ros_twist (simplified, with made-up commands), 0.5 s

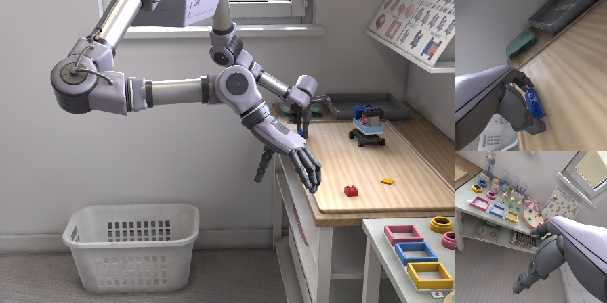R 397 -406 255, 0 0 -100, 100 0 0, 96, tips 15 -12 123, 26 105 124, 5 106 125, -16 106 122, -40 102 103. L 235 634 22, 0 0 -100, 33 -95 0, 76, tips 15 -1 124, 25 -92 125, 5 -93 125, -11 -40 66, -27 -38 59. Base. Camera 640 -1540 732, -29 90 -34, 95 31 -1

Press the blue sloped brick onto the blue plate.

right_twist: {linear: {x: 0.000, y: 0.000, z: 0.000}, angular: {x: 0.00, y: 0.00, z: 0.00}}
right_gripper: {position: 0.096}
right_thumb: {thumb_x: 0.000, thumb_y: 0.000, thumb_z: 0.000}
right_index: {index_x: 0.000, index_y: 0.000, index_z: 0.000}
right_middle: {middle_x: 0.000, middle_y: 0.000, middle_z: 0.000}
right_ring: {ring_x: 0.000, ring_y: 0.000, ring_z: 0.000}
right_little: {little_x: 0.000, little_y: 0.000, little_z: 0.000}
left_twist: {linear: {x: 0.000, y: 0.000, z: -0.001}, angular: {x: 0.00, y: 0.00, z: 0.00}}
left_gripper: {position: 0.063}
left_thumb: {thumb_x: 0.000, thumb_y: -0.015, thumb_z: 0.000}
left_index: {index_x: -0.002, index_y: 0.015, index_z: 0.000}
left_middle: {middle_x: 0.000, middle_y: 0.014, middle_z: 0.000}
left_ring: {ring_x: 0.000, ring_y: 0.000, ring_z: 0.000}
left_little: {little_x: 0.000, little_y: 0.000, little_z: 0.000}
cmd_vel: {linear: {x: 0.000, y: 0.000}, angular: {z: 0.000}}
